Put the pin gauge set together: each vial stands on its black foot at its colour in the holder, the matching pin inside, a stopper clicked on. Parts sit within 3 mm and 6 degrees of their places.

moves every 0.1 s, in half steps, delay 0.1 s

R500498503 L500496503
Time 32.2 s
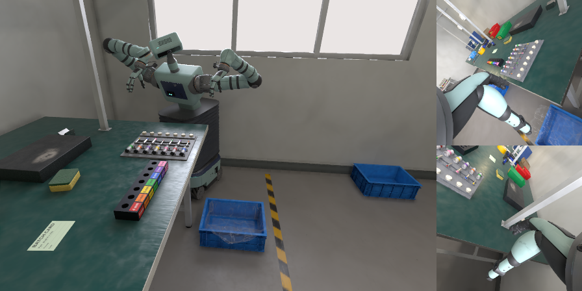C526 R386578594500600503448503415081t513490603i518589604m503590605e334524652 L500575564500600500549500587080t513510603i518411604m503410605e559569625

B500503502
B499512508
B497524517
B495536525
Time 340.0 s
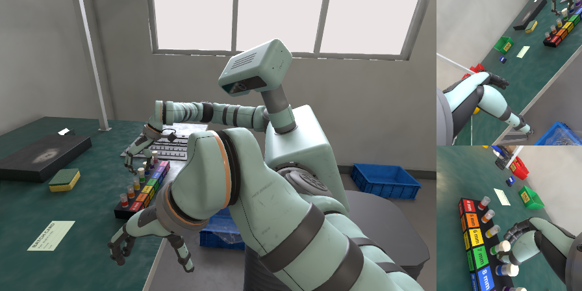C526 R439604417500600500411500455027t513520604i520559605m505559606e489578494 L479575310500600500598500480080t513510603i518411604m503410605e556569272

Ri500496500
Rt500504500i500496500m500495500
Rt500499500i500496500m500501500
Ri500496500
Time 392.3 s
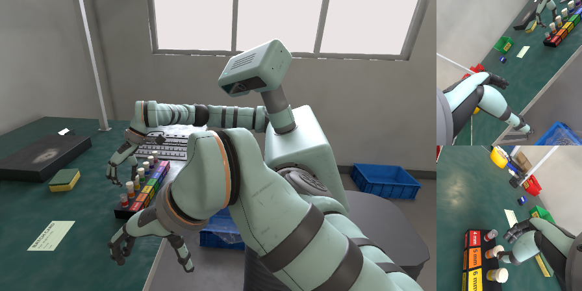C526 R435599395503600501421503438027t513520605i520559605m505560605e484575474 L479575310500600500598500480080t513510603i518411604m503410605e556569272

R491498492
R499496498
hold
hold
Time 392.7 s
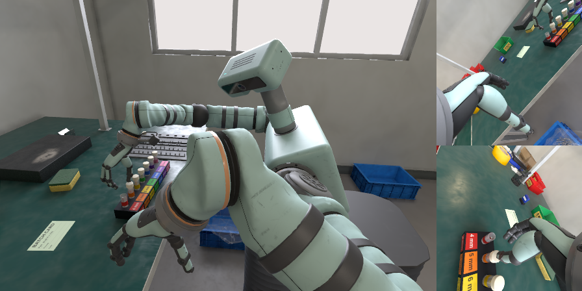C526 R432600393506600504422507438027t513520605i520559605m505560605e483574469 L479575310500600500598500480080t513510603i518411604m503410605e556569272

R504500502
R504504502
R501506502
R501506502
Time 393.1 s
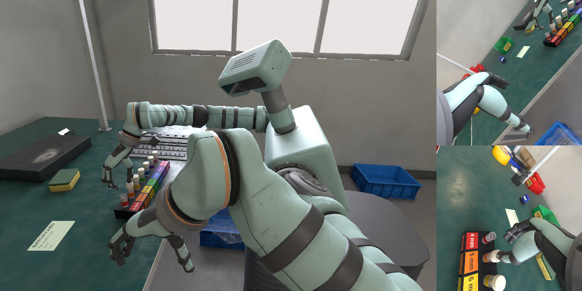C526 R432601393505600504422507438027t513520605i520559605m505560605e483574469 L479575310500600500598500480080t513510603i518411604m503410605e556569272

R502508503
R501512502
R501516502
R501518502
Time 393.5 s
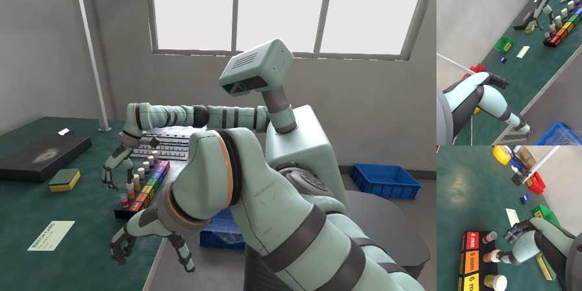C526 R433601393506600504422507438027t513519604i520559605m505560605e483575469 L480575310500600500598500480080t513510603i518411604m503410605e556569272

R500520503
R500524503
hold
R498522501
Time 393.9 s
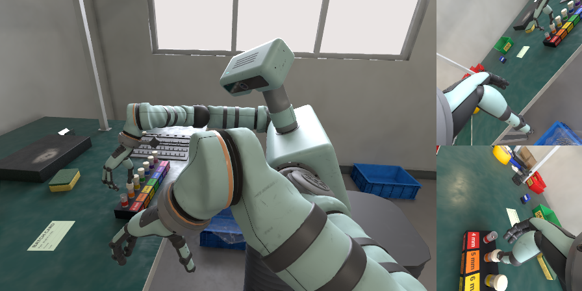C526 R433601393506600504422507438027t512520604i520559605m505560605e483575468 L480575310500600500598500480080t513510603i518411604m503410605e556569272

R498514501
R500504503500500503500t501499501
R500490503
R503480500
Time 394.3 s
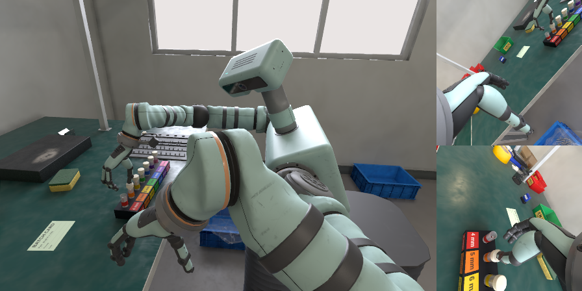C526 R432601393507600505422508438028t513519604i520559605m505560605e483575468 L479575310500600500598500480080t513510603i518411604m503410605e556569272

R506480501
hold
Rt499501500
hold
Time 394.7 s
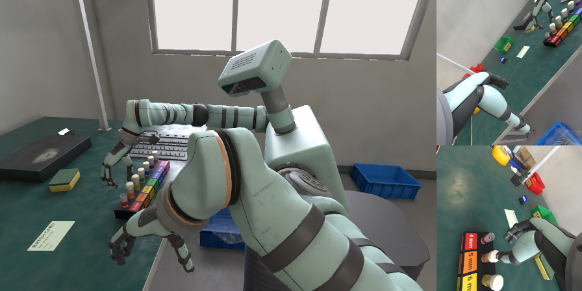C526 R433599393505600504422507438028t513519605i520559605m505560605e483573469 L479575310500600500598500480080t513510603i518411604m503410605e556569272

hold
hold
R500490517500504500500
R497482542500508500500
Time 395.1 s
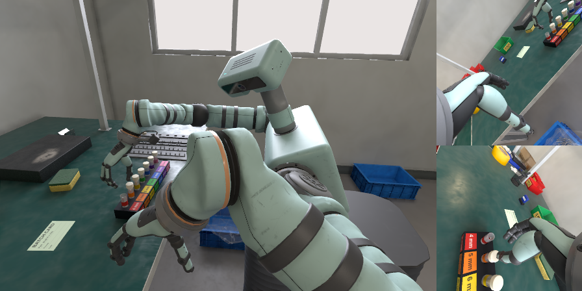C526 R432599394505600504422507438027t512520605i520559605m505560605e483573469 L479575310500600500598500480080t513510603i518411604m503410605e556569272

R488480581500516503500
R482482616500524503500
R479486633498528501500
R479490636500528500500
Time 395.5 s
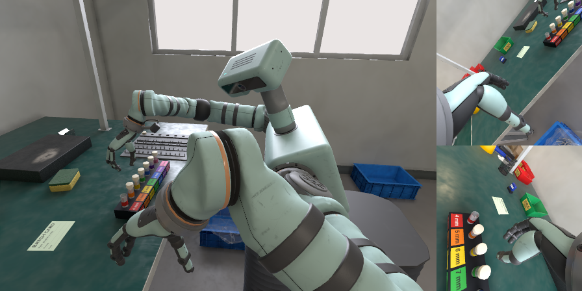C526 R429595414504600503414505450027t512520605i520559605m505560605e485572481 L479575310500600500598500480080t513510603i518411604m503410605e556569272

R478494634501528502500
R478494634501528502500
R477496637501528502500
R477500637501528502500
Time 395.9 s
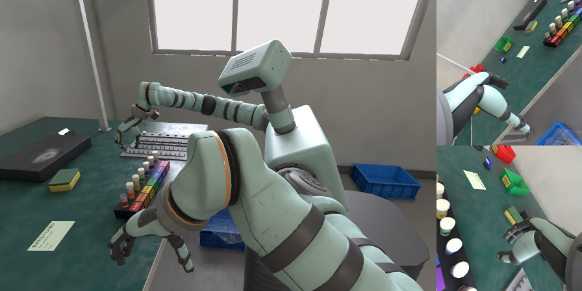C526 R424594443504600502405504470027t512520605i520559605m505560605e492572500 L479575310500600500598500480080t513510603i518411604m503410605e556570272

R479500636500528503500
R479502636500528503500
R479506636501528502500
R478508634501528502500
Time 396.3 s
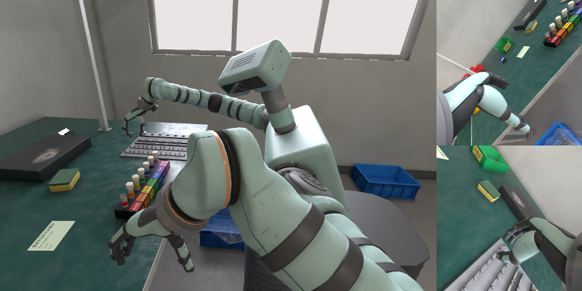C526 R419595473502600500400502491027t512520605i520559605m505560605e501573512 L479575310500600500598500480080t513510603i518411604m503410605e556570272

R478512634501528502500
R478516634500528503500
R479522633500528503500
R480528627502526503500
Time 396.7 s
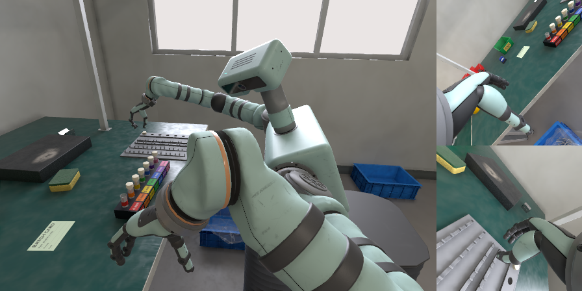C526 R414599503501600499401501512027t512520605i520559605m505560605e506575518 L479575310500600500598500480080t513510603i518411604m503410605e556570272

R483538608502522503500
R488542581501518502500
R493536545501510502500
R496524515501504502500
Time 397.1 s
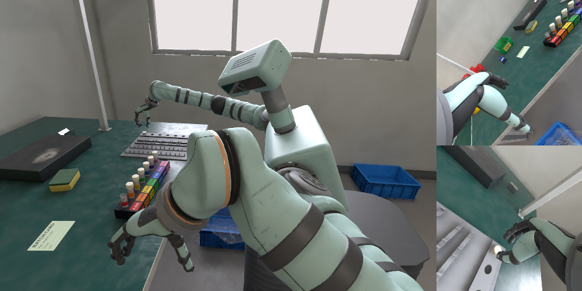C526 R411607525501600499404501527027t512520605i520559605m505560605e506578518 L479575310500600500598500480080t513510603i518411604m503410605e556570272

R500510503
hold
hold
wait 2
R503498498
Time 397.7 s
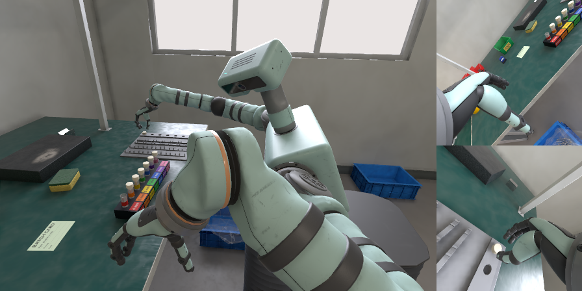C526 R410610526500600500404500528027t512520605i520559605m505560605e506579517 L479575310500600500598500480080t513510603i518411604m503410605e556570272

R504498495
R503498498
hold
hold
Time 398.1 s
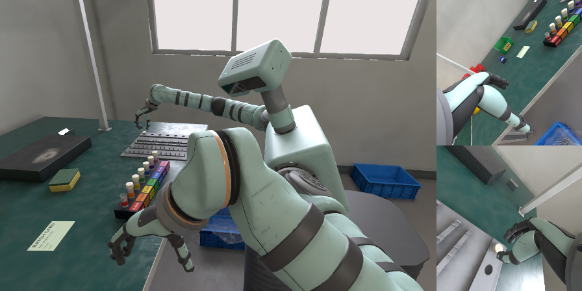C526 R410610525500600500404500528027t512520605i520559605m505560605e506579518 L479575310500600500598500480080t513510603i518411604m503410605e556570272

R503508500
R503520500
R501522502
R501518502
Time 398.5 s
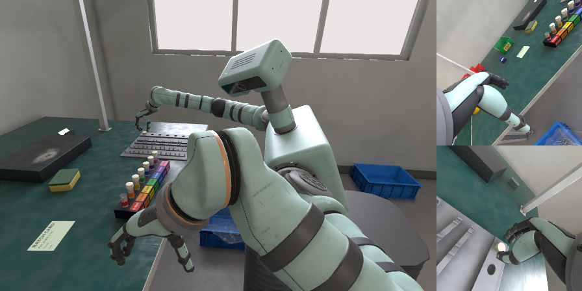C526 R410613525500600500404500528027t512520605i520559605m505560605e506581518 L479575310500600500598500480080t513510603i518411604m503410605e556570272

R503512500
R504506499
hold
R503498500
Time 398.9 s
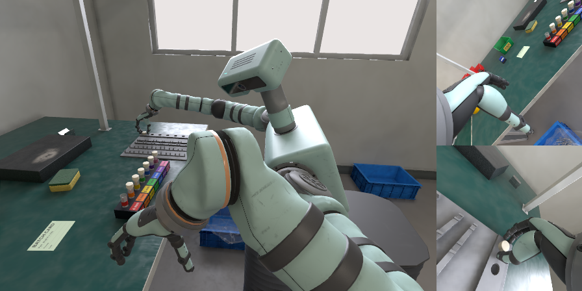C526 R410616525500600500404500528027t512520605i520559605m505560605e506582518 L479575310500600500598500480080t513510603i518411604m503410605e556570272

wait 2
Rt500504500i500497500m500498501
Rt500506500i500495500m500496501
Ri500495500m500495500
Rt500505500i500494500m500494500
Rt500505500i500494500m500494500
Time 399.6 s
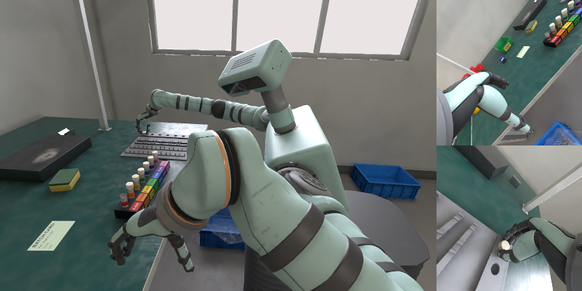C526 R410616525500600500404500528019t512524605i520555605m505556606e506582518 L479575310500600500598500480080t513510603i518411604m503410605e556570272

Rt500501500i500499500m500495500
Rt501505499i499498499m500499499
Rt501510497i499496498m500497498
Rt502516495i499493498m500495497
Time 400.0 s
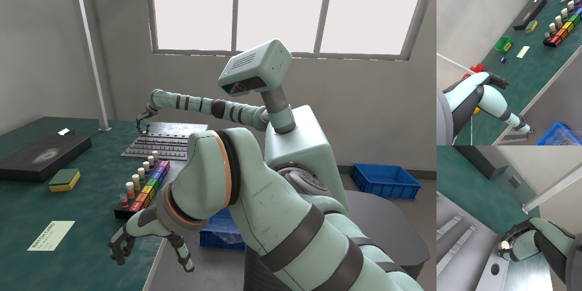C526 R410616525500600500404500528016t512524605i521553606m505553606e506582518 L479575310500600500598500480080t513510603i518411604m503410605e556570272

Ri499493498
Rt501515495i498492498m500493497
hold
R502494499
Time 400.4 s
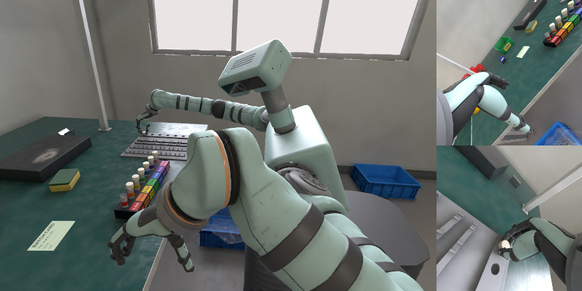C526 R410616525500600500404500528014t513527605i521553606m506553605e506582518 L479575310500600500598500480080t513510603i518411604m503410605e556570272

R503480498
R504464492501498502500
R510442463501492502500
R517428430500484500500e500470500
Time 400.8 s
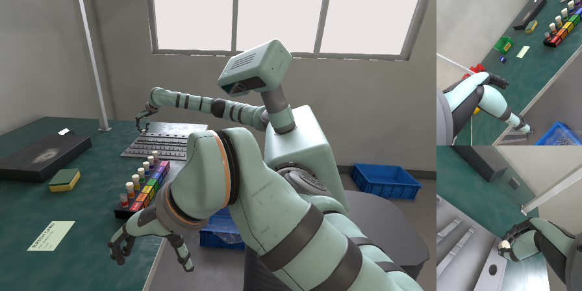C526 R410613525500600500404500527014t512527605i520553606m506553605e506581518 L479575310500600500598500480080t513510603i518411604m503410605e556570272

R523432403500478500500e499472498
R525446389499476498500e495480494
R524458382499474498500
R524464378499474498500
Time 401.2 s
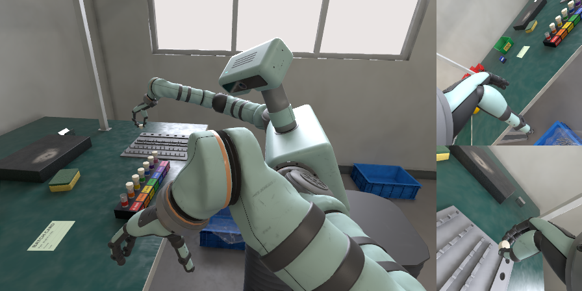C526 R414599505499600501401499513014t512527605i520553606m506553605e507575519 L480575310500600500598500480080t513510603i518411604m503410605e556569272

R525470376499474498500
R527474375497472500500
R527476375497472500500
R527480375500472500500
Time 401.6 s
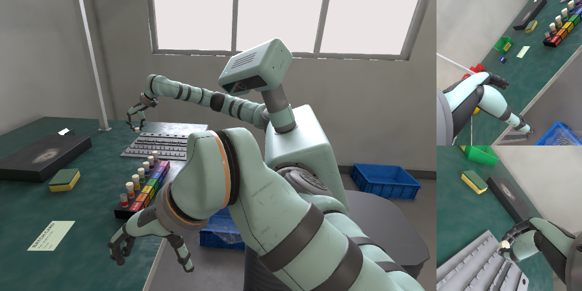C526 R418593478500600501400500493014t512527605i520553606m506553605e503573515 L479575310500600500598500480080t513510603i518411604m503410605e556569272

R527484375500472500500
R527486375499472498500
R528488377497474500500
R528490377497474500500
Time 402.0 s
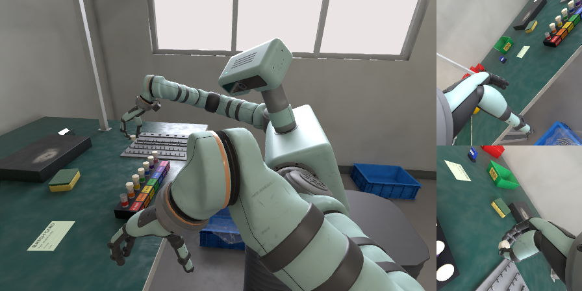C526 R423590450500600501404500472014t512527605i520553606m506553605e496571505 L479575310500600500598500480080t513510603i518411604m503410605e556569272

R526494378500472500500
R525498376500472500500
R526502378497472500500
R526506378497472500500
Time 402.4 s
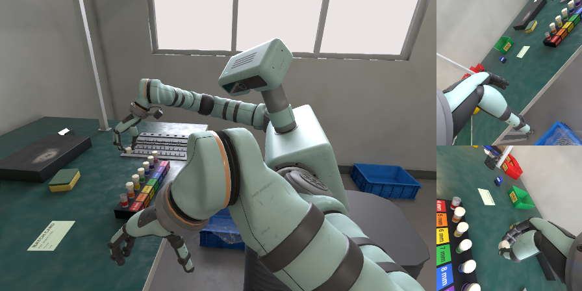C526 R428589423500600501412501453014t512527605i520553606m506553605e489570491 L479575310500600500598500480080t513510603i518411604m503410605e556569272

R526514381498474501500
R526520384498476501500
R522532406498480501500
R515538436498484501500
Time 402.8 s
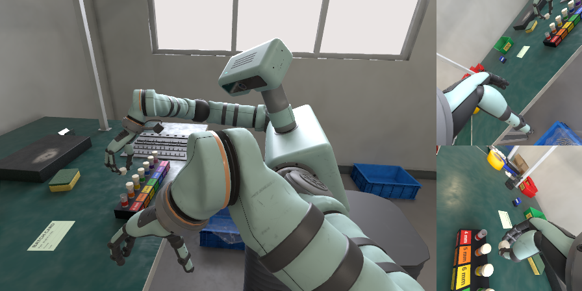C526 R433593395500600501423501436014t512527605i520553606m506553605e484571473 L479575310500600500598500480080t513510603i518411604m503410605e556569272

R509532468
R504522492
R503508500
hold
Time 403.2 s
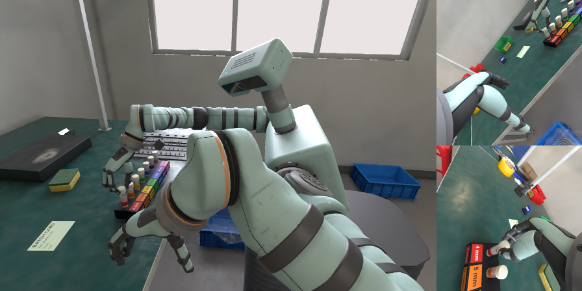C526 R435600386500600500428500431014t512527605i520553606m506553605e483576466 L479575310500600500598500480080t513510603i518411604m503410605e556569272

hold
hold
R502498503
R502498506
hold
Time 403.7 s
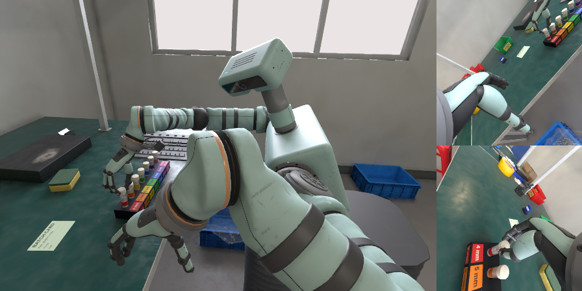C526 R435601386500600500428500431014t512527605i520553606m506553605e483576467 L479575310500600500598500480080t513510603i518411604m503410605e556569272

hold
hold
R502498503496500498500
R504498505490500497500
hold
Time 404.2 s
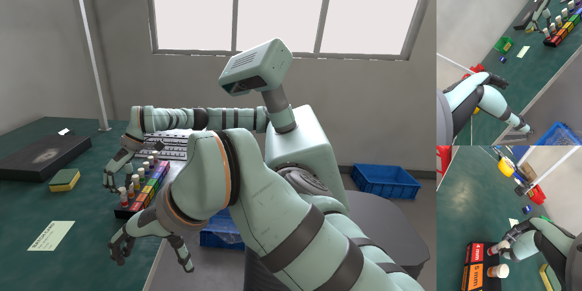C526 R435601387501600499428500431014t512527605i520553606m506553605e483577467 L479575310500600500598500480080t513510603i518411604m503410605e556569272

R504496502497500500500
hold
hold
hold
hold
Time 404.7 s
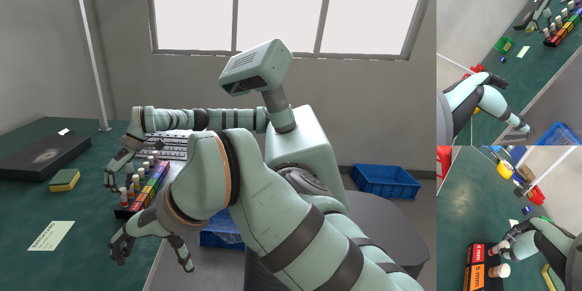C526 R435601387502600495428498431014t512527605i520553606m506553605e483578469 L479575310500600500598500480080t513510603i518411604m503410605e556569272

R501500502
R501502502
R503502500
R503500500
R503502500
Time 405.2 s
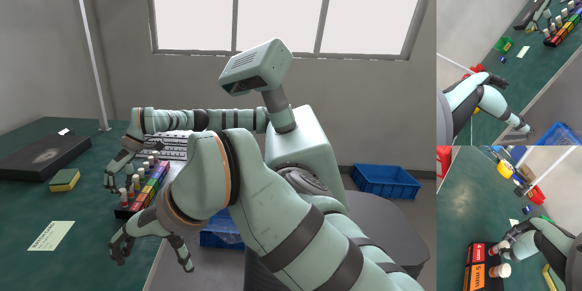C526 R435602387502600496428498431014t512527605i520553606m506553605e483579469 L479575310500600500598500480080t513510603i518411604m503410605e556569272

R503502500
hold
hold
R502496503
hold
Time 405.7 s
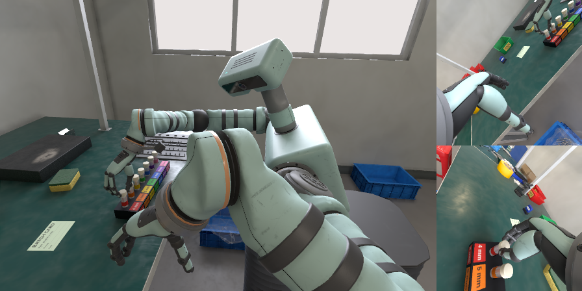C526 R435603387502600496428498431014t512527605i520553606m506553605e483579468 L479575310500600500598500480080t513510603i518411604m503410605e556569272

Rt501510497i499494498m499495498
Rt500503499i500498499m500498499
R503498500t500499500i500501500m500501500
Rt500499500i500502500
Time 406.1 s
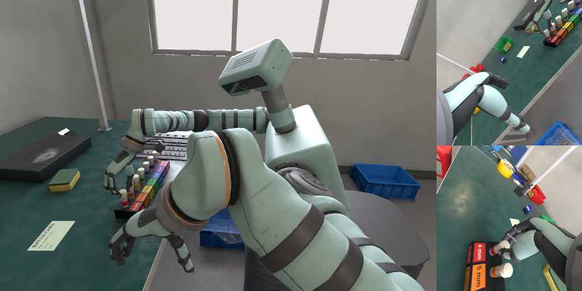C526 R435603387502600496428498431014t512526605i520553606m505553605e484579469 L479575310500600500598500480080t513510603i518411604m503410605e556569272

Rt500499500i500502500m500502500
Rt500498500i500503500m500503500
Rt500494500i500506500m500506500
Rt500495500i500504500m500505500
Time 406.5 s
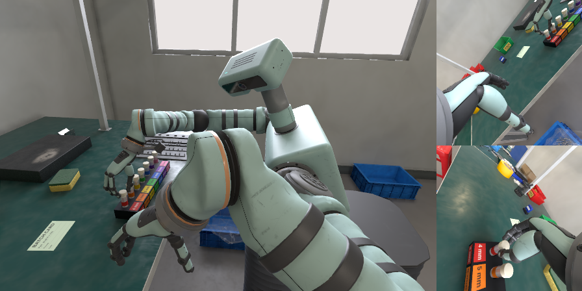C526 R435603387502600496428498431019t512524605i520555606m505555605e484579469 L479575310500600500598500480080t513510603i518411604m503410605e556569272

Rm500502500
hold
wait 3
R502490503
R502482503
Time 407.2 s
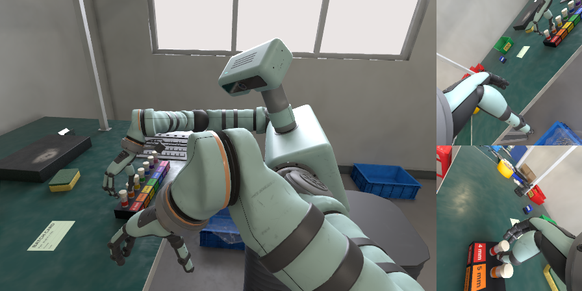C526 R435603387502600496428498431027t512519605i520559606m505559605e484579469 L479575310500600500598500480080t513510603i518411604m503410605e556569272

R503482500
R502486499
R495488494503500498500
R489490488508498497500
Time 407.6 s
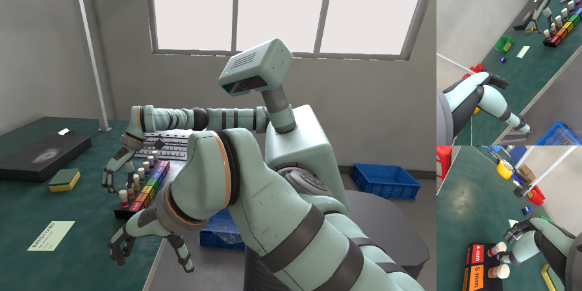C526 R435600387502600495428498431027t512519605i520559606m505559605e483578468 L479575310500600500598500480080t513510603i518411604m503410605e556569272

R485494484512498496500
R485500484512500496500
R493500490
R500496497503500500500
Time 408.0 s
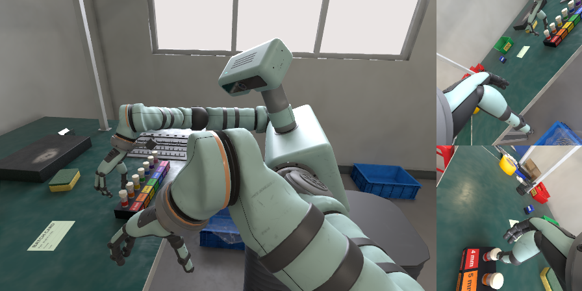C526 R432600383505600503428506431027t512519605i520559606m505559605e483574459 L479575310500600500598500480080t513510603i518411604m503410605e556569272

hold
hold
R504500502
R504504502
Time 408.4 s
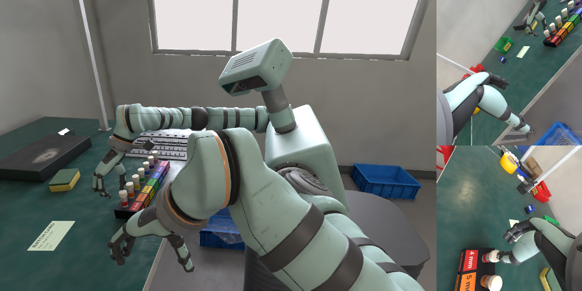C526 R431600383506600504428507431027t512519605i520559606m505559605e484573458 L479575310500600500598500480080t513510603i518411604m503410605e556569272

R504506502
R503506500
R503508500t501500500
R501512502
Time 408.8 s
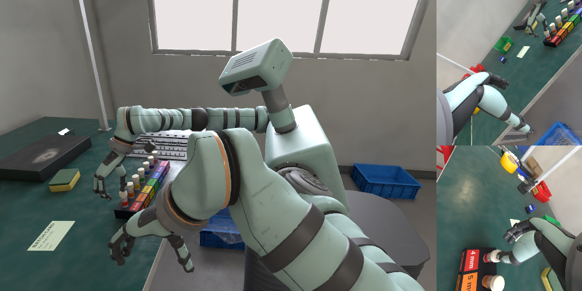C526 R432601383505600504428507431028t512519605i520559606m505559605e483574458 L479575310500600500598500480080t513510603i518411604m503410605e556569272

R501514502
R501518502t501502500
R500520503
R498522501
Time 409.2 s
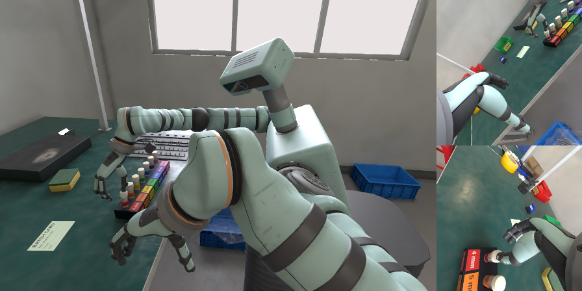C526 R432601383506600505428507431029t512518604i520559606m505559605e484574458 L480575310500600500598500480080t513510603i518411604m503410605e556569272

R498522501t501502500
Rt502502500
R500512503
R500502503
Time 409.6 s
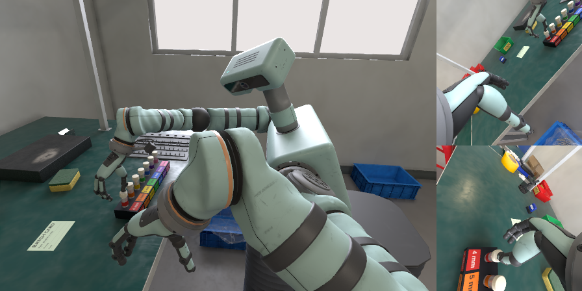C526 R432601383506600505428508431028t512519604i520559606m505559605e484574457 L480575310500600500598500480080t513510603i518411604m503410605e556569272

R500490503t502502501
R501478502t502502501
R506478501t501501501
Rt499499500
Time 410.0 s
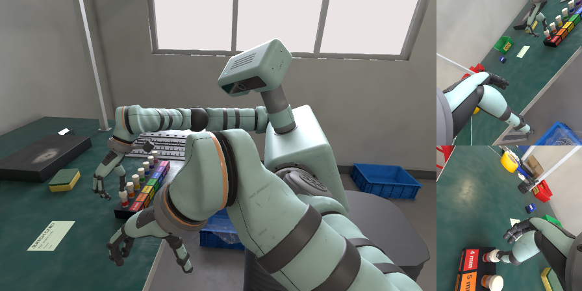C526 R431600383506600505428508431026t514521605i520559606m505559605e483573458 L479575310500600500598500480080t513510603i518411604m503410605e556569272

hold
R501498502
R502498503498500501500
R515500514495500506500
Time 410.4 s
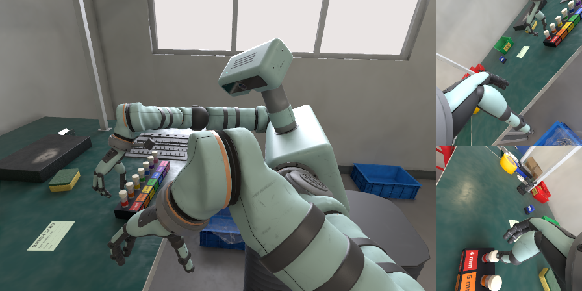C526 R432599383505600504428507431027t513520605i520559606m505559605e484573458 L479575310500600500598500480080t513510603i518411604m503410605e556569272

R525504524493500510500
R520514520493500508500
R510522510
R505518504
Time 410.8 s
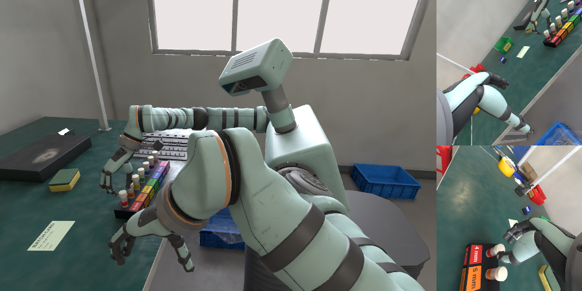C526 R435601386500600500428500431027t513520605i520559606m505559605e483576466 L479575310500600500598500480080t513510603i518411604m503410605e556569272

R503508500
R503502500
hold
hold
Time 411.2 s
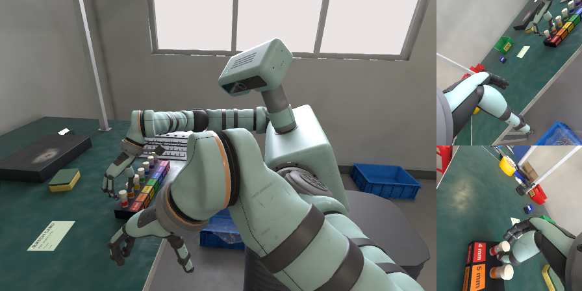C526 R435604386500600500428500431027t513520605i520559606m505559605e483578467 L479575310500600500598500480080t513510603i518411604m503410605e556569272

Rt500503500i500496500m500497500
Rt500505500i500494500m500495500
Rt500505500i500493500m500495500
Rt500505500i500493500m500495500
Rt500504500i500493500m500495500
